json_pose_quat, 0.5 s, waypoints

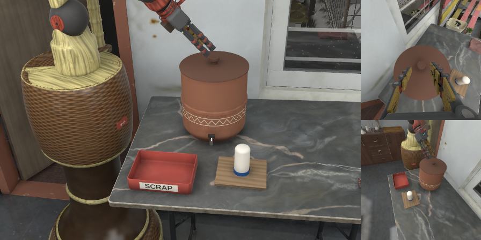R 453 163 343, 38 52 -77, 81 -59 0, 56. Camera 1055 -973 890, -44 71 -55, 86 50 -4
{"arm": {"position": [0.453, 0.163, 0.343], "rotation": [0.155, -0.840, -0.424, -0.302], "gripper": 0.056}}

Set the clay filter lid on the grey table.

{"arm": {"position": [0.475, 0.188, 0.304], "rotation": [0.154, -0.842, -0.422, -0.300]}}
